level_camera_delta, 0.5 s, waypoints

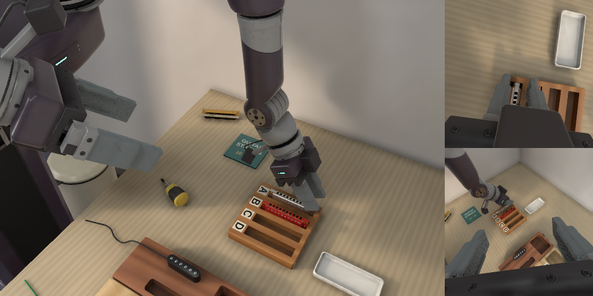R -102 298 329, 73 63 27, 42 -11 -90, 94. L 179 632 493, 47 84 -28, -51 0 -86, 27. Base. Camera 696, -1 70 71, 100 1 0

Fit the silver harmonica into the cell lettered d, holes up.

R499500499 L511515493500500500500 B500500500
